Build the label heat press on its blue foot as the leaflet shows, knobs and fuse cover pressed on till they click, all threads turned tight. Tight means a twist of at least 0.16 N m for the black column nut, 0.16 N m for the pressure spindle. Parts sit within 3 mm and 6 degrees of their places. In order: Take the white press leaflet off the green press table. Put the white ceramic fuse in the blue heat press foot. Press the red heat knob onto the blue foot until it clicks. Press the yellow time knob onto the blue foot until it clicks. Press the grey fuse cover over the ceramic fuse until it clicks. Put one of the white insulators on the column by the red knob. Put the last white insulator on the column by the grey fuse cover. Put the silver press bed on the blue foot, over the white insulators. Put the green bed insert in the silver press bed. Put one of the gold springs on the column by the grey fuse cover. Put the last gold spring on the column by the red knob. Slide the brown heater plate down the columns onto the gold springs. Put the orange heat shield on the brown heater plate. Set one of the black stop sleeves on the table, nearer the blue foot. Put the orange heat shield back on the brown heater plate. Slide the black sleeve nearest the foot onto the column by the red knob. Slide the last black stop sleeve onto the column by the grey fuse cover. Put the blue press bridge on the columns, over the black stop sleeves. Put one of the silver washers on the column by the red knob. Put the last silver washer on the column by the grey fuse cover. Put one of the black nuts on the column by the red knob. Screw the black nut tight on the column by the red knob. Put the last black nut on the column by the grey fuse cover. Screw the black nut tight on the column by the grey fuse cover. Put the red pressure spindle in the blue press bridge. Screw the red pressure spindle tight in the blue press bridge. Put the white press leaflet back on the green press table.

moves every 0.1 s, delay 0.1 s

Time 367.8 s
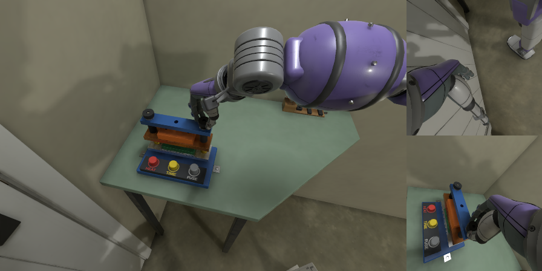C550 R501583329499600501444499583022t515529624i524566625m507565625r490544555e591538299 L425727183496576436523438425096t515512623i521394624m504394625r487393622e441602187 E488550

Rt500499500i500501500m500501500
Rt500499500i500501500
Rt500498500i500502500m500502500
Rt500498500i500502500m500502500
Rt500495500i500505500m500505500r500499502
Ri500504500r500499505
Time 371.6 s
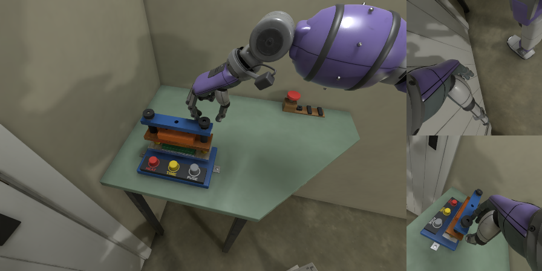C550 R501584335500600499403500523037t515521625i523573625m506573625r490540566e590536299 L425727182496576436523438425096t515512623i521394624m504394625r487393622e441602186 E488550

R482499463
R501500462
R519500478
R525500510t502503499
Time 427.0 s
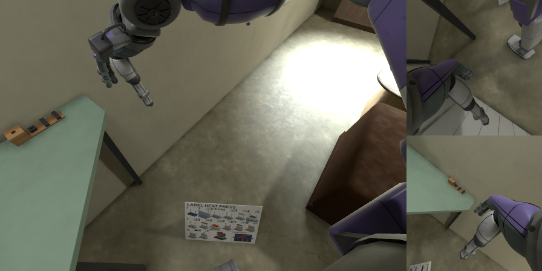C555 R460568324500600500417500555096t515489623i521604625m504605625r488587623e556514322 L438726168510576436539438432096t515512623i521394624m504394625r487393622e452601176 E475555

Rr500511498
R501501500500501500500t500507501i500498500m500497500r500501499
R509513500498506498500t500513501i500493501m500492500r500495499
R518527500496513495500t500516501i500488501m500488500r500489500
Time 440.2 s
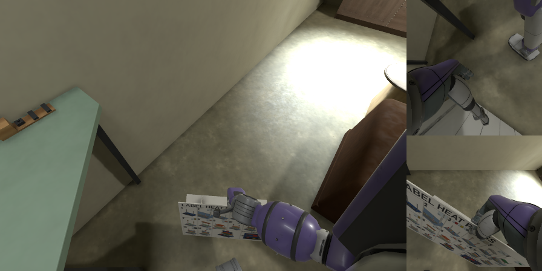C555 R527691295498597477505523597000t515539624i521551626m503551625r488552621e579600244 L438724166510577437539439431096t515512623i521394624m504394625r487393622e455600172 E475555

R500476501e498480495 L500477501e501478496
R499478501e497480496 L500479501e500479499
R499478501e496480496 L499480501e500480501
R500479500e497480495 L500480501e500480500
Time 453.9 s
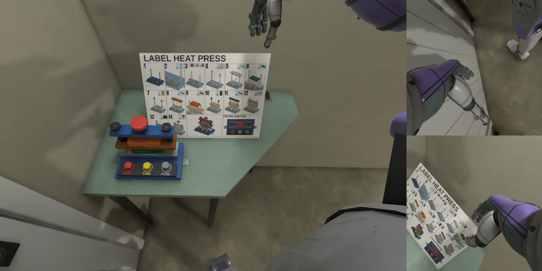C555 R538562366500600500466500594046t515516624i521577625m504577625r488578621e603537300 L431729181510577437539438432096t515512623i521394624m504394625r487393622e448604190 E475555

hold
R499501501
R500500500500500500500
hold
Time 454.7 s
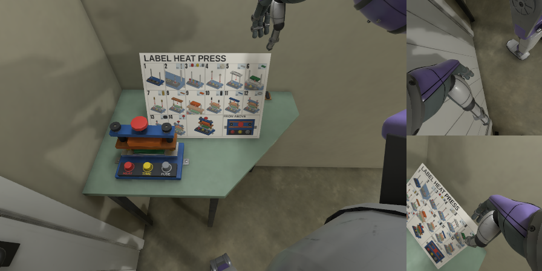C555 R539562366500600500466500594046t515516624i521577625m504577625r488578621e604536299 L432729181510577436539438432096t515512623i521394624m504394625r487393622e448604190 E475555

hold
hold
hold
hold
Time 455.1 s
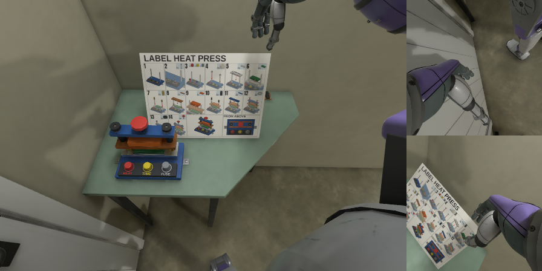C555 R538562366500600500466500594046t515516624i521577625m504577625r488578621e604536299 L432729181510577436539438432096t515512623i521394624m504394625r487393622e448604190 E475555

done
